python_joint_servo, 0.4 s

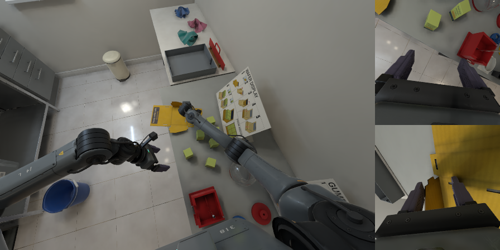R joints 36 6 -42 50 6 -55 -38, 690 -161 815, 55 -20 -81, -77 26 -58, 58. L joints 78 46 -89 126 -65 1 -83, 337 71 1028, -13 -43 -89, -93 -26 26, 94. Torso joints 666. Base. Camera 217 -18 1616, 38 -12 -92, -30 -95 0
right.servo_j([0.625, 0.096, -0.727, 0.875, 0.098, -0.968, -0.661])
right.gripper.move(0.058)
left.servo_j([1.365, 0.804, -1.555, 2.205, -1.133, 0.024, -1.449])
left.gripper.move(0.094)
torso.move(0.666)
base.move(0.000, 0.000, 0.000)

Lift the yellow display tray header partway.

right.servo_j([0.635, 0.065, -0.761, 0.817, 0.111, -0.923, -0.657])
right.gripper.move(0.060)
left.servo_j([1.365, 0.808, -1.555, 2.210, -1.134, 0.025, -1.447])
base.move(0.001, 0.003, -0.025)
